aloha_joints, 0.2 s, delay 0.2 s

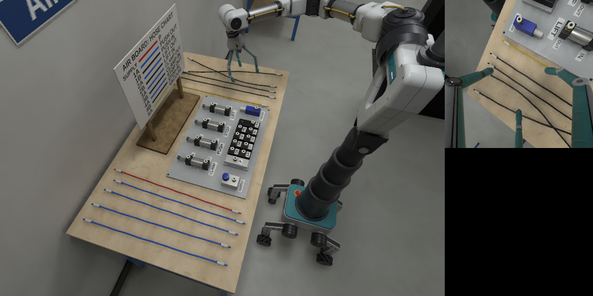R joints 74 49 -82 85 90 -99 37, 550 -344 982, -30 0 -96, 96 -1 -30, 132, tips 0 -72 200, 63 36 200, -63 36 200. Torso joints 492. Base. Camera 331 692 1841, 17 -53 -83, -95 -30 -1
[1.299, 0.847, -1.433, 1.483, 1.573, -1.727, 0.645, 0.75, 0.000, -0.072, 0.200, 0.063, 0.036, 0.200, -0.063, 0.036, 0.200, 0.492, 0.000, 0.000, 0.000]

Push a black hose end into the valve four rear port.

[1.284, 0.828, -1.438, 1.449, 1.567, -1.723, 0.631, 0.55, 0.000, -0.053, 0.200, 0.046, 0.027, 0.200, -0.046, 0.027, 0.200, 0.492, 0.000, 0.000, 0.000]
